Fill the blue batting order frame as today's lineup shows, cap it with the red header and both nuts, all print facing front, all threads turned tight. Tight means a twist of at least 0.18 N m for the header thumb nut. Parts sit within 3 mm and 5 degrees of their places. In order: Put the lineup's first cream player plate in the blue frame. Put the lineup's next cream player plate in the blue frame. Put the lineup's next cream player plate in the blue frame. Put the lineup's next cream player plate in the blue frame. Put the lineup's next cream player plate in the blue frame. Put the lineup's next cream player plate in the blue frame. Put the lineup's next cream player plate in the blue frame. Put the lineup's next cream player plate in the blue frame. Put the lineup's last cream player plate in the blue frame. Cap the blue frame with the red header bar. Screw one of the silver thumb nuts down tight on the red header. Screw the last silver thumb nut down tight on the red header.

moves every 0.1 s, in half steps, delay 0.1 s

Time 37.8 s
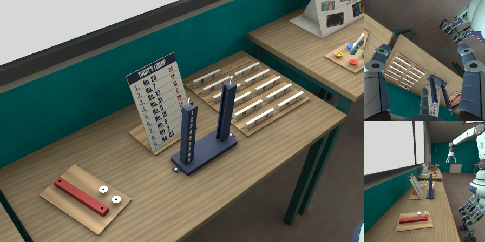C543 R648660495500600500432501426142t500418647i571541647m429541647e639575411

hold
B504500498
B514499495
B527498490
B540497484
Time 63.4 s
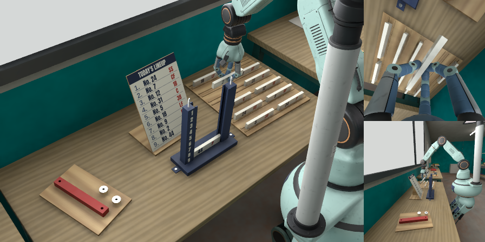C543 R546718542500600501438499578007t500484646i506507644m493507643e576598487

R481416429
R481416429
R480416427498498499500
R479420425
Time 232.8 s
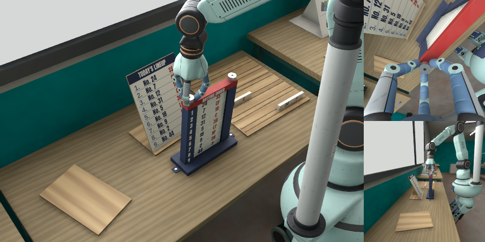C543 R509685472500600500580500439024t500481647i517511647m482510647e580578448

Ri498497499
hold
R500500500501508502500t500501500m503499499
R500500500502546499500i498496499
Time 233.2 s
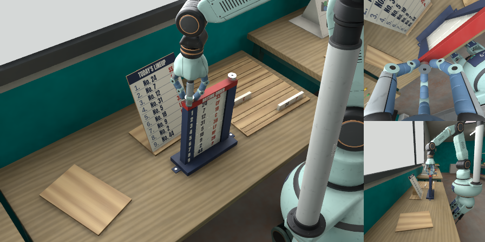C543 R509685472500600500585500448024t500481646i517511647m482510647e580578448

R498500501502586499500
R498500501500606500500m504498499
R500500500500610500500
R500500500500612500500i495499498m503497498
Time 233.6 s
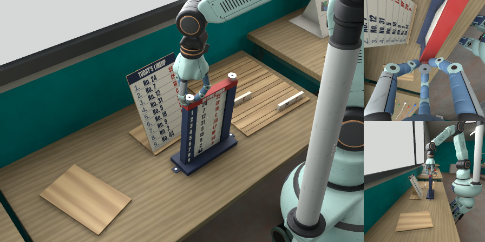C543 R509685472500600500547501412023t500481647i519508647m484511647e580578448

R500500500500610500500t500502500i495500498
R500500500500614500500i494500498
R500500500499610498500i494501498
R498500501499610498500t500502499m503497498
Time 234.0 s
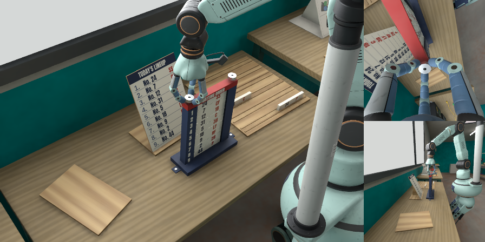C543 R509685472500600501465501406023t500481647i518507647m484510647e580578448

R498500501500610500500i493501498
R500500500500610500500i493501498
R500500500500612500500t500503499
R498500501500612500500i493501498
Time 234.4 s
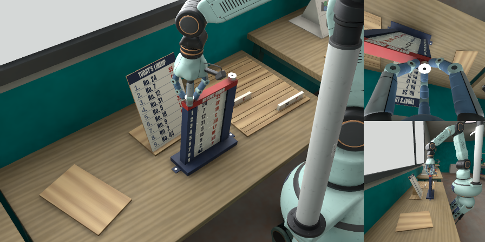C543 R509685472500600500407500462022t500481647i517509647m484509646e580578448

R498500501500610500500m503498499
R498500501500612500500i493500498
R498500501500610500500t500504498
R498500501500612500500
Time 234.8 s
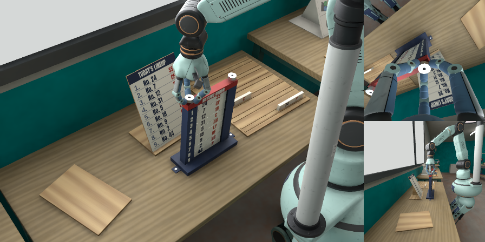C543 R509685472500600500410500543022t500480647i516510647m483509646e580578448

R498500501500610500500
R498500501500610500500t500505498i495499498m505499499
R499500502500610500500
R501500502499612498500
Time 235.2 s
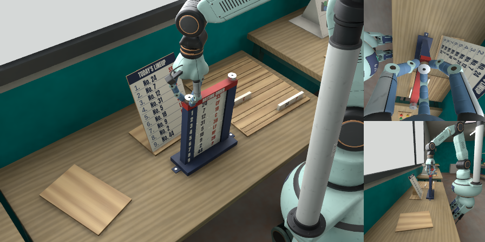C543 R509685472500600500470500596022t500480647i515510647m482508647e580578448

R500500500499614498500t500505498i496498498m506499498
R498500501502614499500
R499500502502610499500t500505498i496497498m506499498
R501500502500610500500
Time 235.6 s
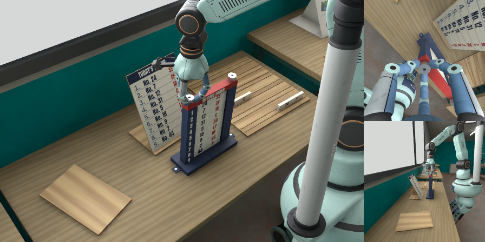C543 R509685472500600499552500586022t500481647i515510647m483509647e580578448

R501500502500610500500t500499498i501500498m501502498
R501500502500610500500t500498498i502501498m500502498
R498500501500602500500t500497498i503502498m499502498
R500498500500566500500t500496500m498501499
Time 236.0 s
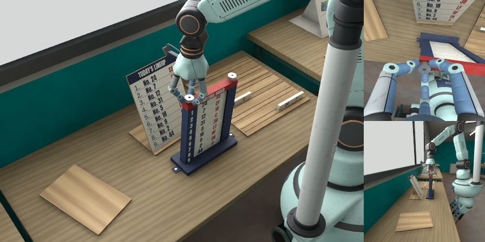C543 R509685472500600499598501520024t500480645i517510646m483512646e580578448

Rt500496502i503502501m497500500
R500500500
Ri502501502m497500501
R500500500500492500500m498500501
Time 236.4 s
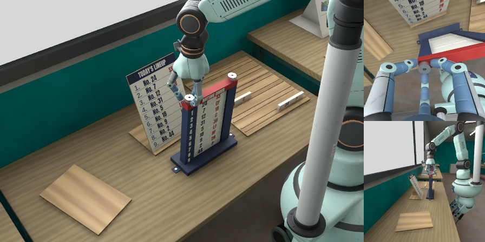C543 R509685472499600499600501491031t500476646i520512645m481512645e580578448

R500500500500454500500
R500500500500412500500
R500500500500394500500
R500500500500390500500
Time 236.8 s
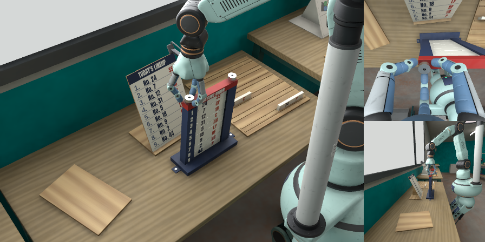C543 R509685472500600499597501524033t500475647i521513647m479513646e580578448

R500500500500390500500
R500500500500388500500
R500500500500390500500
R500500500498390501500
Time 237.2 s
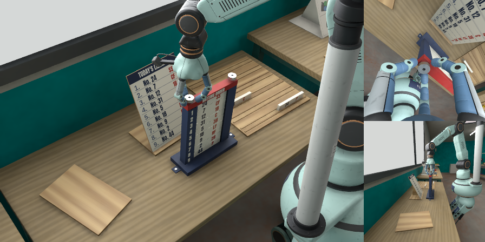C543 R509685472500600500548500588033t500475647i521513647m479513646e580578448

R500500500498388501500
R500500500501388502500
R500500500501390502500
R500500500500388500500
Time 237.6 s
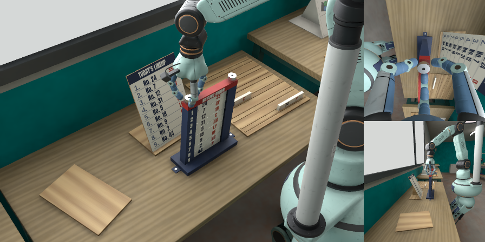C543 R509685472500600500468500595033t500475647i521513647m479513646e580578448

R500500500500390500500
R500500500500390500500
R500500500500390500500
R500500500500388500500
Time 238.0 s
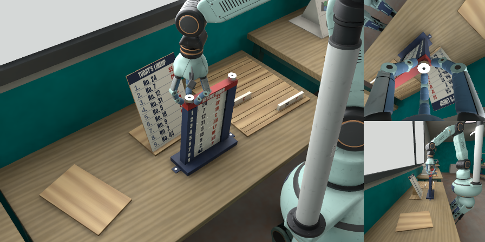C543 R509685472500600500408500540033t500475647i521513647m479513646e580578448

R500500500500390500500
R500500500500392500500
R499500498500390500500
R499500498500390500500
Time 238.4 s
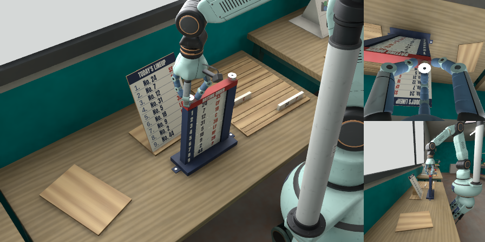C543 R509685472500600501409500458033t500475647i521513647m479513646e580578448

R500500500500390500500
R500500500500390500500
R500500500500390500500
R500500500500388500500
